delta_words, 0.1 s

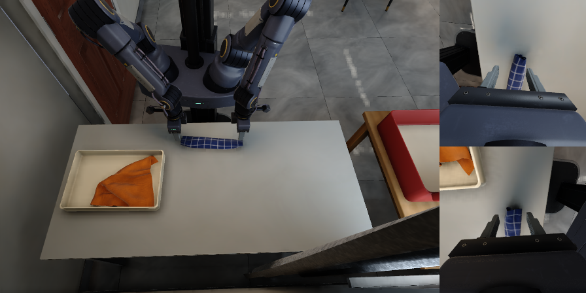R -165 899 567, 0 100 0, -3 0 100, 60. L 99 899 575, 0 100 0, 3 0 -100, 60. Base. Camera 986, 1 88 48, 100 -1 0

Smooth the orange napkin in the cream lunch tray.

R right 1 tipaway 0 L right 1 tipaway 0 B501496494
